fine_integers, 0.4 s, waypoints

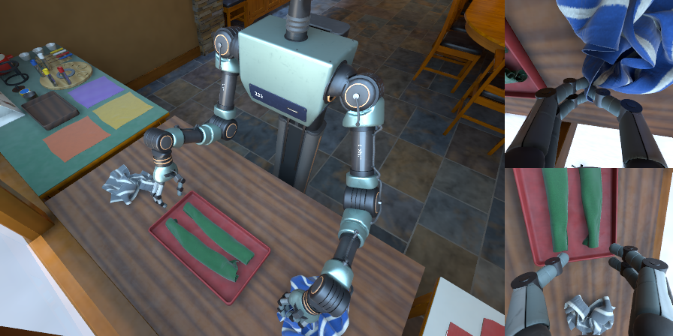R 525 -175 932, 27 20 -94, 96 -1 28, 60, tips 0 -39 146, 12 38 147, -12 38 147. L 564 368 859, 21 -24 -95, 21 96 -20, 0, tips 0 4 142, 12 -7 145, -12 -5 144. Base. Camera 726 361 1724, -49 -38 -78, -61 79 0
52531,-17453,93240,21355,21688,5297,5955,0,-3893,14551,1152,3766,14653,-1151,3780,14664,56358,36812,85935,2698,28723,-3252,0,0,436,14206,1152,-677,14487,-1151,-476,14414,0,0,0

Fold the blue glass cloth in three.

52606,-17494,93196,21356,21686,5307,6014,0,-3921,14552,1151,3727,14649,-1151,3741,14660,55821,36934,89077,1858,28712,-3342,0,0,-858,13498,1152,606,13883,-1151,469,13986,22,2,0
